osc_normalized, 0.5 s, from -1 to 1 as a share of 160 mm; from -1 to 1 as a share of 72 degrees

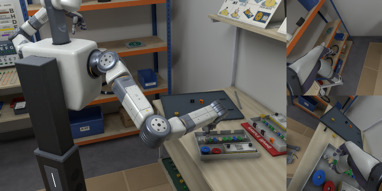R 266 -587 51, -2 0 -100, 90 43 -2, 17, tips 14 25 124, 15 71 125, 7 45 63, -10 43 56, -22 42 51. L 552 297 464, 0 0 -100, -100 0 0, 96, tips 15 12 123, 21 -106 124, 4 -106 125, -13 -107 122, -28 -104 102. Base. Camera -817 -796 814, 81 40 -44, 41 -91 -6

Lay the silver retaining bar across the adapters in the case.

[0.004, 0.003, 0.323, 0.000, 0.000, 0.000, 0.59, 0.005, -0.017, 0.000, 0.000, 0.000, 0.000, 0.000, -0.006, 0.043, 0.002, -0.007, 0.043, 0.005, -0.027, 0.043, 0.000, 0.000, 0.000, 0.000, 0.000, 0.000, -1.00, 0.000, 0.000, 0.000, 0.000, 0.000, 0.000, 0.000, 0.000, 0.000, 0.000, 0.000, 0.000, 0.000, 0.000, 0.000, 0.000, 0.000, 0.000]
